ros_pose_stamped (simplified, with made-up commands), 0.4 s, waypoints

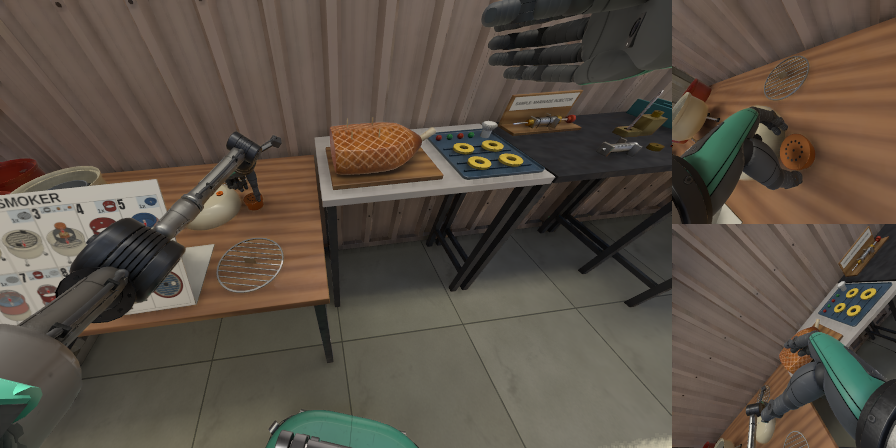R 489 -100 482, 39 91 -16, 89 -41 -18, 96, tips 15 -12 123, 21 106 124, 4 106 125, -13 107 122, -28 104 102. L 698 405 59, 0 0 -100, -54 -84 0, 70, tips 15 -4 124, 24 -90 126, 7 -90 125, -10 -40 66, -22 -39 60. Base. Head 10 36. Camera 164 15 508, 68 14 -72, 16 -99 -3
right_pose: {position: {x: 0.4886, y: -0.1000, z: 0.4820}, orientation: {x: -0.670, y: -0.362, z: -0.506, w: 0.405}}
right_gripper: {position: 0.0960}
right_thumb: {thumb_x: 0.0150, thumb_y: -0.0120, thumb_z: 0.1231}
right_index: {index_x: 0.0211, index_y: 0.1056, index_z: 0.1242}
right_middle: {middle_x: 0.0040, middle_y: 0.1063, middle_z: 0.1253}
right_ring: {ring_x: -0.0125, ring_y: 0.1067, ring_z: 0.1216}
right_little: {little_x: -0.0281, little_y: 0.1044, little_z: 0.1022}
left_pose: {position: {x: 0.6979, y: 0.4046, z: 0.0593}, orientation: {x: -0.959, y: 0.283, z: 0.002, w: 0.000}}
left_gripper: {position: 0.0704}
left_thumb: {thumb_x: 0.0151, thumb_y: -0.0042, thumb_z: 0.1244}
left_index: {index_x: 0.0239, index_y: -0.0896, index_z: 0.1255}
left_middle: {middle_x: 0.0066, middle_y: -0.0896, middle_z: 0.1253}
left_ring: {ring_x: -0.0097, ring_y: -0.0404, ring_z: 0.0663}
left_little: {little_x: -0.0216, little_y: -0.0387, little_z: 0.0600}
base: {forward: 0.0000, left: 0.0000, turn_left: 0.000}
head: {pan: 0.168, tilt: 0.621}

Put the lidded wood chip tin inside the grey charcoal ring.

right_pose: {position: {x: 0.4888, y: -0.0999, z: 0.4817}, orientation: {x: -0.670, y: -0.362, z: -0.506, w: 0.405}}
left_pose: {position: {x: 0.6987, y: 0.4041, z: 0.0482}, orientation: {x: -0.959, y: 0.283, z: -0.002, w: 0.017}}
left_gripper: {position: 0.0732}
left_thumb: {thumb_x: 0.0152, thumb_y: -0.0024, thumb_z: 0.1243}
left_index: {index_x: 0.0239, index_y: -0.0907, index_z: 0.1255}
left_middle: {middle_x: 0.0066, middle_y: -0.0907, middle_z: 0.1252}
left_ring: {ring_x: -0.0097, ring_y: -0.0404, ring_z: 0.0665}
left_little: {little_x: -0.0214, little_y: -0.0387, little_z: 0.0601}
base: {forward: 0.0002, left: 0.0000, turn_left: 0.000}
